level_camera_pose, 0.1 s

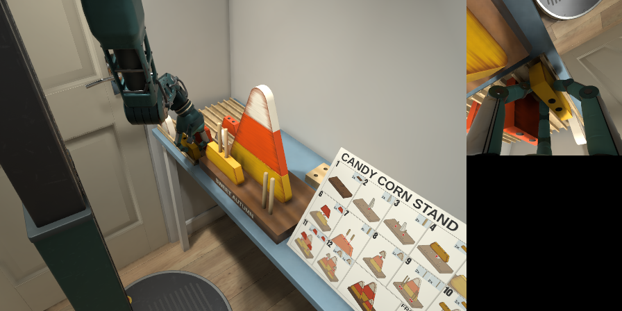R -155 729 961, -3 98 19, -91 -11 41, 36, tips 0 -26 153, 23 13 153, -23 13 152. Base. Camera 780, -1 63 78, 100 2 0
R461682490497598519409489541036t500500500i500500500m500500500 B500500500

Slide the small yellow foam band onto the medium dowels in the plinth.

R461682490497598519409489541017t500507496i487493494m511494495
